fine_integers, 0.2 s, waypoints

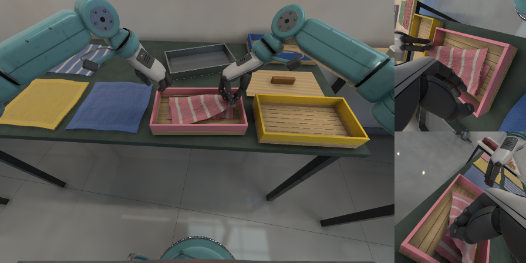R 559 -106 105, -16 0 -99, 3 100 0, 0, tips 14 41 124, 21 47 124, 4 53 125. L 608 137 122, 42 15 -89, 22 94 27, 24, tips 15 -27 124, 21 -66 125, 4 -67 125. Base. Head 0 55. Camera 184 0 469, 57 0 -82, 0 -100 0
55879,-10615,10519,-458,-29806,-30,0,1416,4085,12448,2053,4685,12444,354,5322,12537,60782,13656,12212,3855,26862,3052,2406,1527,-2732,12444,2119,-6609,12543,386,-6666,12505,0,0,0,9,9584

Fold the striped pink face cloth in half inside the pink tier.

55850,-10591,10529,-459,-29807,-29,0,1861,7026,10967,1907,2980,11574,435,4193,11953,58241,13294,13268,1998,29819,1923,2414,1513,-2752,12507,2119,-6633,12550,433,-6659,12511,0,1,0,5,9583
